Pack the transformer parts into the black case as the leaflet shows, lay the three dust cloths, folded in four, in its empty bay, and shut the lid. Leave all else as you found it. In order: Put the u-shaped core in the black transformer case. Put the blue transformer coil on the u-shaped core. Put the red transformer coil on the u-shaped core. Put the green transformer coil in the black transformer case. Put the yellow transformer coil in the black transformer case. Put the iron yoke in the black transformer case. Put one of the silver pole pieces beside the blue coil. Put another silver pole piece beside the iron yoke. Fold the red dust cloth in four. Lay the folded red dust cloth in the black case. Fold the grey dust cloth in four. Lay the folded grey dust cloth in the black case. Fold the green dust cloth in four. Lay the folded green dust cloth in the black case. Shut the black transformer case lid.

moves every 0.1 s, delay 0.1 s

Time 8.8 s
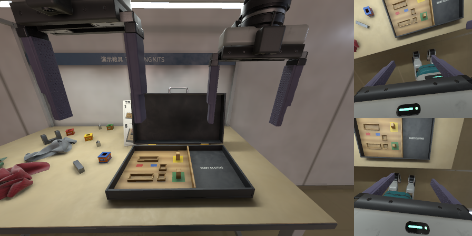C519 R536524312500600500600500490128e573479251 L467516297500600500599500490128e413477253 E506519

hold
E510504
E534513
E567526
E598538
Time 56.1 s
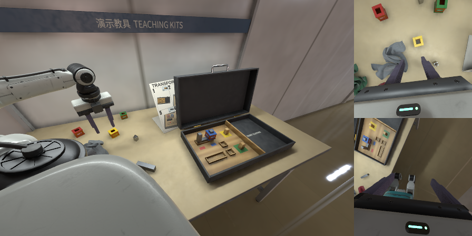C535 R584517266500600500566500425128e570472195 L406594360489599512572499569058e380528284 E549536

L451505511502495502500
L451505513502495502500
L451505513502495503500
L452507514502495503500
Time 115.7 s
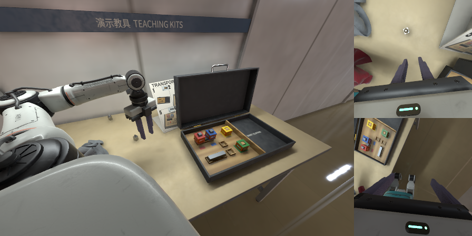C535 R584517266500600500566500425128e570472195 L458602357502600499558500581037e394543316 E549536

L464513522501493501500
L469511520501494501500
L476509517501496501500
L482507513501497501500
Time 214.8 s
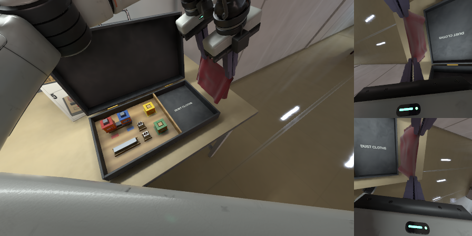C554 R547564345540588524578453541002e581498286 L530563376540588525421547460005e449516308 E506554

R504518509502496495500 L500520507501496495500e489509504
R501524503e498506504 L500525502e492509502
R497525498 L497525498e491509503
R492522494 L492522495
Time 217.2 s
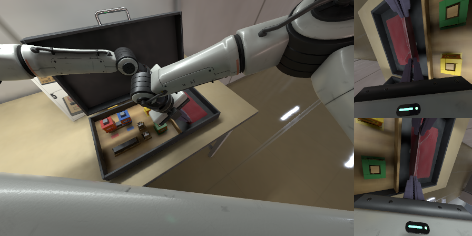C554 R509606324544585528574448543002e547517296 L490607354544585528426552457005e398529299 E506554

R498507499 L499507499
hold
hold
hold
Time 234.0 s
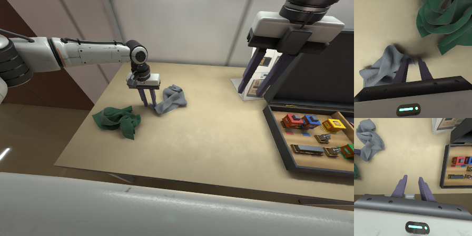C554 R553560317500600500596500473040e611507272 L464616354500600500400500505034e410529305 E506554

hold
L499502500500500501493
hold
L499503500500500501493
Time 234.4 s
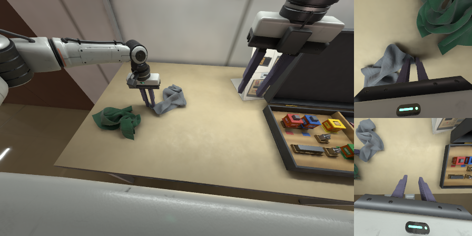C554 R553560317500600500596500473040e611507272 L465616354501600500400501505020e410529305 E506554

hold
L499503500500500501495
hold
L499503500500500500497
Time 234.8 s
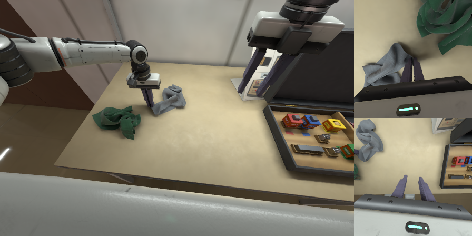C554 R553560317500600500596500473040e611507272 L465616354500600500400500505007e411529305 E506554

hold
L499503499500500501497
hold
hold
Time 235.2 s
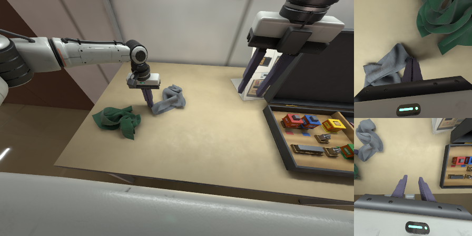C554 R553560317500600500596500473040e611507272 L465616354500600500400500505002e410529305 E506554

L500504500500500500500
hold
L499504499
hold
hold
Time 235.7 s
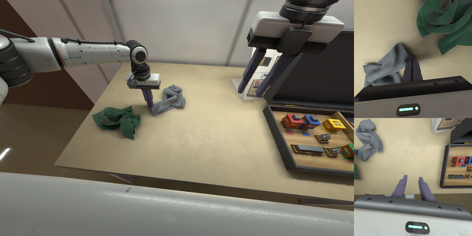C554 R553560317500600500596500473040e611507272 L465616354501600500400501505002e410529305 E506554

hold
hold
R500500501
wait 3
L500495500
L501486500
L503474501
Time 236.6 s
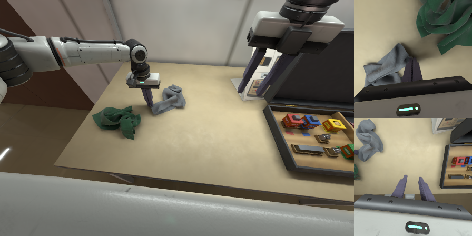C554 R553560317500600500596500473040e611507272 L465613354500600500400500505002e410528305 E506554

L503467500
L503465499499500501500
L504466499e505482499
L507466499
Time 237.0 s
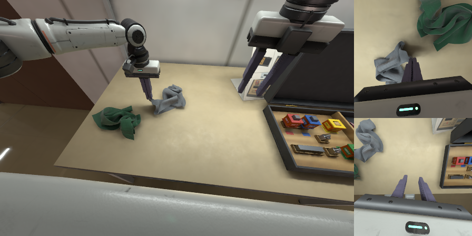C554 R553560317500600500596500473040e611507272 L466598354500600500400500505002e411521304 E506554

L508465498
L508466498
L509467498
L511467498e510483499
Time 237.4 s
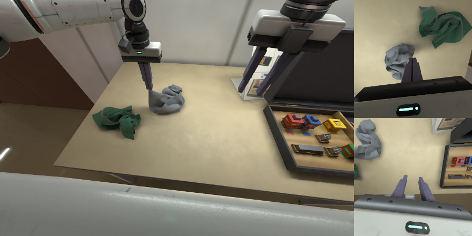C554 R553559317500600500596500473040e611507272 L470582353500600499400500505002e414514304 E506554

L511467498
L511468497
L511468497
L511467497
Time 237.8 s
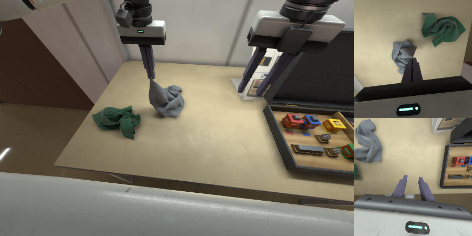C554 R553560317500600500596500473040e611507272 L475568352500600499400500505002e418508304 E506554

L510467497e513484497
L510467497e514483496
L510467497e515484496
L509467497
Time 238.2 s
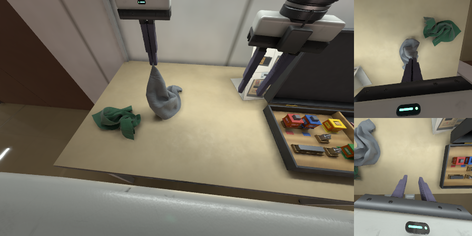C554 R553559317500600500596500473040e611507272 L480553350500600499400500505002e425500302 E506554

L509467496
L509467495
L509467495
L509467494
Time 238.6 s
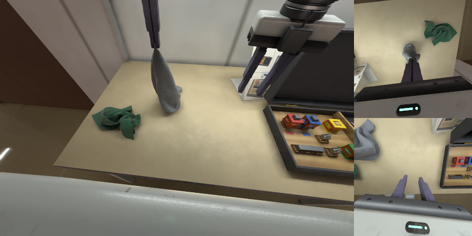C554 R553559317500600500596500473040e611507272 L484538348500600499400500505002e432495300 E506554

L509467494e519484491
L508467494
L508467493
L508470494e525483486
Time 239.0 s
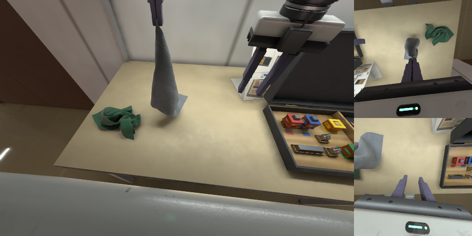C554 R553560317500600500596500473040e611507272 L487523345500600499400500505002e441489297 E506554

L507474494e527479481
L505479495e526481482
L504484497e523487484
L502491499e515493491
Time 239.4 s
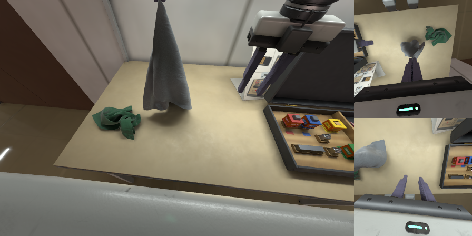C554 R553559317500600500596500473040e611507272 L490514343499600499400499505002e452481289 E506554

hold
hold
hold
L500500500
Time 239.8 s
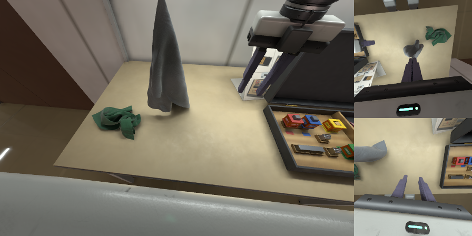C554 R553560317500600500596500473040e611507272 L490513343499600499400499505002e454480288 E506554

hold
hold
hold
hold
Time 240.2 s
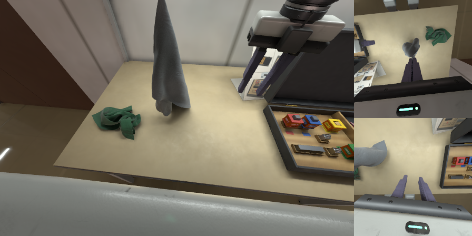C554 R553560317500600500596500473040e611507272 L490513343499600499400499505002e454480288 E506554

hold
hold
hold
hold
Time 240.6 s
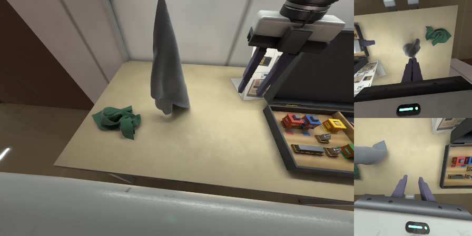C554 R553560317500600500596500473040e611507272 L490513343499600499400499505002e454480288 E506554

hold
hold
hold
hold
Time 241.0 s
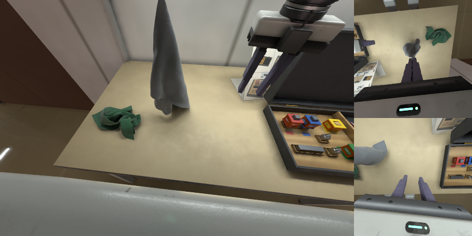C554 R553560317500600500596500473040e611507272 L490513343499600499400499505002e454480288 E506554

hold
hold
hold
hold
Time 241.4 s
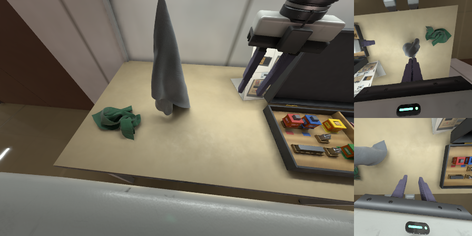C554 R553560317500600500596500473040e611507272 L490513343499600499400499505002e454480288 E506554

hold
hold
hold
hold
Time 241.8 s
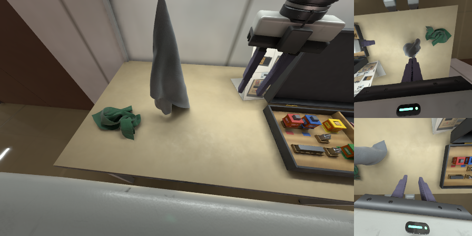C554 R553560317500600500596500473040e611507272 L490513343499600499400499505002e454480288 E506554

hold
hold
hold
hold
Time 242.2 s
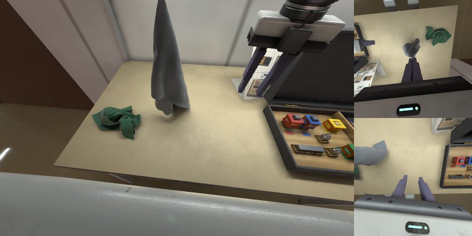C554 R553560317500600500596500473040e611507272 L490513343499600499400499505002e454480288 E506554

hold
hold
R498503504500501500496 L497503500500498500500
R496506510500502500500 L493506500500495500500
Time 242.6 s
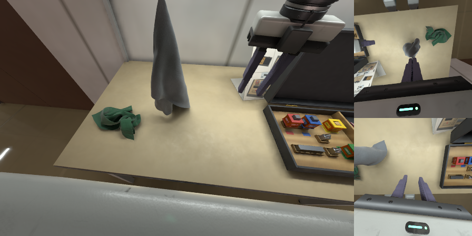C554 R552560318500600500596500473040e611507273 L490513343499600500400499503002e452480288 E506554

R494508515500503500500 L489508500500493500500
R492510518500503500500 L487510500500491500500e475497501
R491512518500503500500 L487510500500490500500
R490512518501503500500e487500511 L487511501500490500500
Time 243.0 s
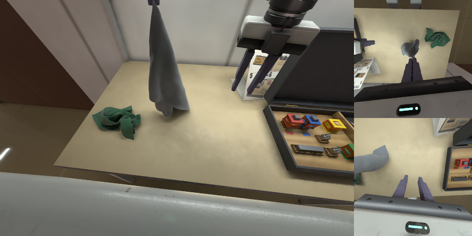C554 R549564325500600499595500468036e606509278 L484518343499600499400499490002e443478288 E506554

R490512518501504500500 L487511500500490500500
R490511517500504500500 L487511499500490500500
R489512516500503500500 L487511500500489500500
R488513516501503500500 L487512501500489500500
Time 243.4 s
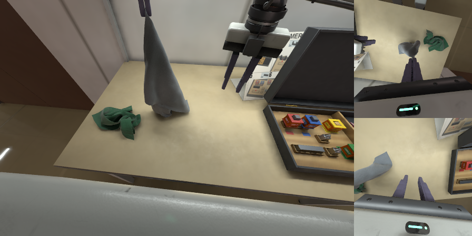C554 R545570333500600499593500463036e600510283 L479523343500600500403500475002e434478287 E506554

R488513516501503500500 L487512500500490500500
R487512515500504500500 L487512499500490500500
R486512514500504500500 L487512500500490500500
R486512514501503500500 L487512500500490500500e483504500
